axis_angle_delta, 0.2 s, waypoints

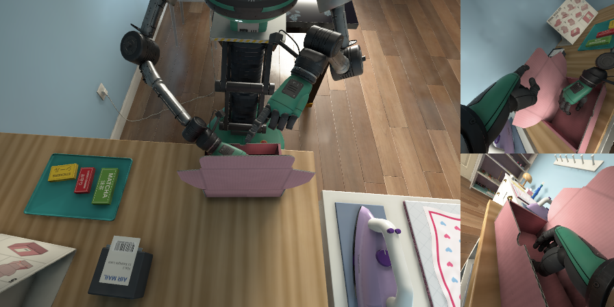R 537 34 826, 20 39 -90, 40 81 44, 26, tips 15 27 124, 21 68 125, 4 69 125, -13 70 122, -28 71 110. L 511 84 1051, 21 -13 -97, -83 49 -25, 0, tips 32 -83 88, 26 -143 97, 5 -40 64, -10 -38 59, -21 -38 54. Base. Camera 861 28 1551, -47 -6 -88, -10 99 -2

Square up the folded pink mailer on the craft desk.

right position: -0.1 0.0 -0.8; rotation: -0.65 0.76 -0.03 0.2; gripper: 4.1; thumb: -0.1 -1.4 0.2; index: 0.0 0.0 0.0; middle: 0.0 0.0 0.0; little: 0.1 -0.1 0.1
left position: 0.9 0.1 0.5; rotation: -0.03 0.16 0.99 0.3; thumb: 0.0 0.0 0.0; index: 0.0 0.0 0.0; middle: 0.0 0.0 0.0; ring: 0.0 0.0 0.0; little: 0.1 0.0 0.0
